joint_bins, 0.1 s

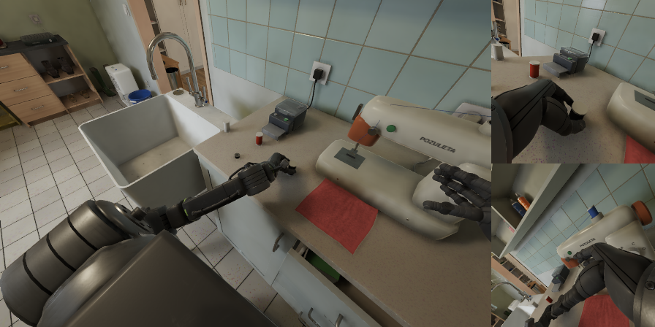R joints 17 60 -13 141 -129 34 -74, 443 -111 254, 17 97 -15, 98 -17 3, 81, tips 13 -10 103, 18 89 104, 3 90 105, -11 90 102, -24 88 86. L joints 10 32 -25 123 -3 -61 108, 544 159 35, 60 -58 -55, -70 -71 0, 14, tips 13 -20 104, 13 -57 105, 5 -36 62, -9 -34 55, -18 -33 50. Torso joints 730. Camera 117 46 500, 55 39 -74, 58 -81 0

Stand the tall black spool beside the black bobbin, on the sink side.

128 128 128 128 128 128 128 255 128 128 128 128 128 128 128 128 128 128 128 128 128 128 128 128 129 129 129 129 128 128 0 128 127 128 128 128 128 128 128 128 128 128 128 128 128 128 128
